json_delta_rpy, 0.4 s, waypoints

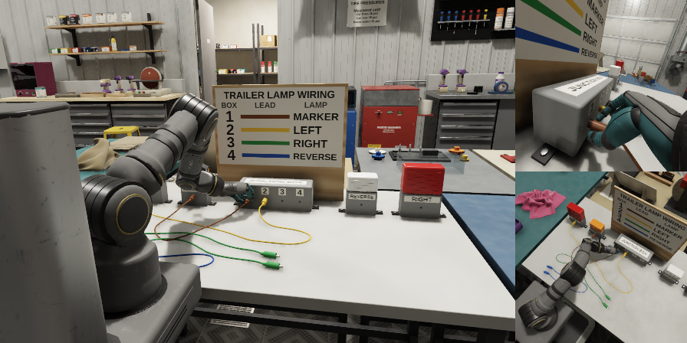R 627 -85 40, 61 -19 -77, 0 -97 24, 12, tips 12 23 104, 13 57 105, 6 38 54. Base. Camera -447 -358 463, 94 20 -29, 21 -98 -3

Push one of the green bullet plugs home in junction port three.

{"arm": {"position": {"x": -20.4, "y": -2.0, "z": 16.6}, "rotation": {"roll": 0.0, "pitch": 0.0, "yaw": -0.5}, "grip": 0.21, "thumb": {"thumb_x": 0.4, "thumb_y": -3.8, "thumb_z": -0.1}, "index": {"index_x": 0.0, "index_y": 2.7, "index_z": 0.0}, "middle": {"middle_x": -1.0, "middle_y": -0.5, "middle_z": 7.0}}, "base": {"forward": -0.1, "left": 0.0, "turn_left": 0.0}}
